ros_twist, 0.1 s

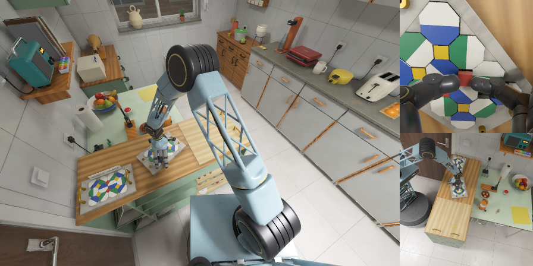R 534 431 44, 0 1 -100, -100 -1 0, 13, tips 0 -21 158, 30 112 167, 0 16 160, -30 113 166. Base. Camera 15 200 908, 62 -3 -79, -4 -100 0

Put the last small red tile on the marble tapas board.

twist: {linear: {x: 0.000, y: 0.000, z: -0.010}, angular: {x: 0.00, y: 0.00, z: 0.00}}
gripper: {position: 0.000}
thumb: {thumb_x: 0.000, thumb_y: 0.000, thumb_z: 0.000}
index: {index_x: 0.000, index_y: 0.000, index_z: 0.000}
middle: {middle_x: 0.000, middle_y: 0.000, middle_z: 0.000}
ring: {ring_x: 0.000, ring_y: 0.000, ring_z: 0.000}
cmd_vel: {linear: {x: 0.000, y: 0.000}, angular: {z: 0.00}}
